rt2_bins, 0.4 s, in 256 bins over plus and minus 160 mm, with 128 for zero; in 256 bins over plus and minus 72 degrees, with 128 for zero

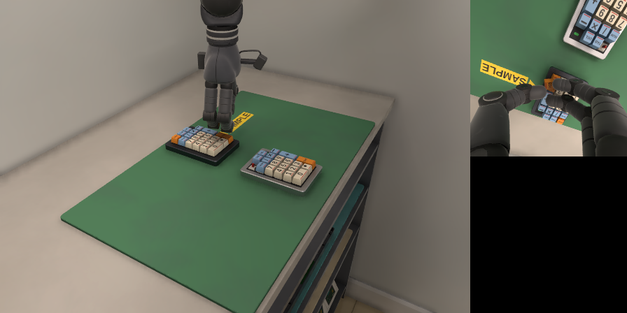R 846 -84 58, 1 0 -100, -75 66 -1, 3, tips 0 -15 159, 15 16 161, -15 6 158. Base. Camera 194 257 458, 73 -41 -55, -49 -87 -1

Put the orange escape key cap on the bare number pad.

0 96 127 128 128 129 61 255 128 128 128 128 128 128 128 128 128 128 128 128
